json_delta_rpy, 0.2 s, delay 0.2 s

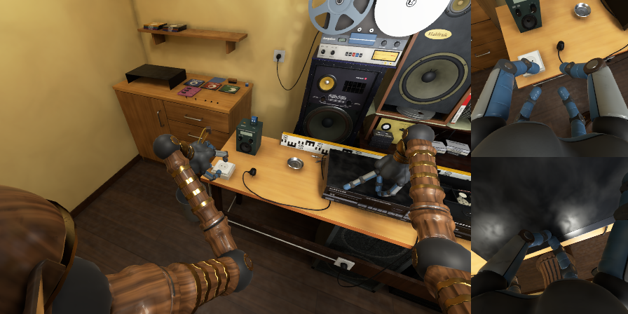R 884 -305 116, 0 0 -100, -94 -35 0, 0, tips 0 -8 179, 144 0 159, 0 9 178, -145 0 159. L 700 367 197, 66 -24 -71, 23 -84 50, 62, tips 0 41 179, 40 0 178, 0 -40 179, -41 0 179. Camera 115 33 813, 69 29 -66, 39 -92 0

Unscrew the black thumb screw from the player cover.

{"right": {"position": {"x": -0.2, "y": -0.1, "z": -2.5}, "rotation": {"roll": -0.1, "pitch": 0.2, "yaw": 6.2}, "thumb": {"thumb_x": 0.0, "thumb_y": 1.4, "thumb_z": -0.2}, "index": {"index_x": -4.2, "index_y": 0.0, "index_z": 3.1}, "middle": {"middle_x": -0.2, "middle_y": -2.4, "middle_z": -1.0}, "ring": {"ring_x": 4.1, "ring_y": 0.0, "ring_z": 3.5}}, "left": {"position": {"x": -0.2, "y": 0.4, "z": 0.2}}}
